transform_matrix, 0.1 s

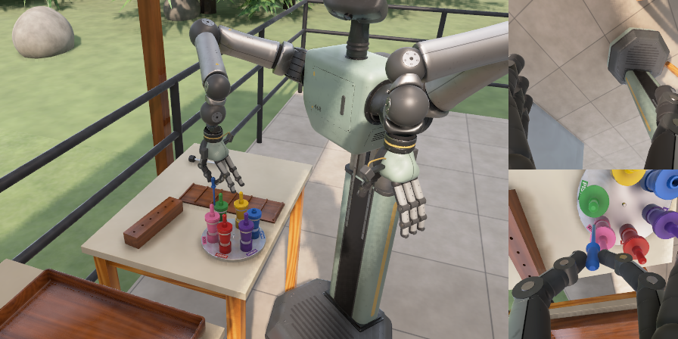R 466 -143 235, 1 -3 -100, -49 87 -3, 9, tips 0 -15 145, 23 92 138, 0 12 147, -23 89 139. L 336 448 437, 0 0 -100, 0 -100 0, 126, tips 0 76 145, 23 -74 147, 0 -74 147, -23 -74 147. Base. Camera 974 967 974, -44 -74 -50, -86 50 1
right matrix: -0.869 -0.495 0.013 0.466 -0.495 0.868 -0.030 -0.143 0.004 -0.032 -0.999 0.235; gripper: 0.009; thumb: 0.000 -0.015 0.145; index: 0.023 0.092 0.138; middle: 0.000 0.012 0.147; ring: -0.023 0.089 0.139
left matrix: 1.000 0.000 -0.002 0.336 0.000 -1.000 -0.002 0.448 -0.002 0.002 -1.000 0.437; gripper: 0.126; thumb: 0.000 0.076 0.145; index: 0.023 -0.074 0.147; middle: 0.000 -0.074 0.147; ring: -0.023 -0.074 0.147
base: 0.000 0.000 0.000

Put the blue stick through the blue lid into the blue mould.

right matrix: -0.868 -0.496 0.005 0.420 -0.496 0.868 -0.028 -0.117 0.010 -0.026 -1.000 0.242; gripper: 0.000; thumb: 0.000 -0.010 0.143; index: 0.023 0.095 0.135; middle: 0.000 0.004 0.144
left matrix: 1.000 0.000 -0.003 0.336 0.000 -1.000 -0.002 0.448 -0.003 0.002 -1.000 0.437
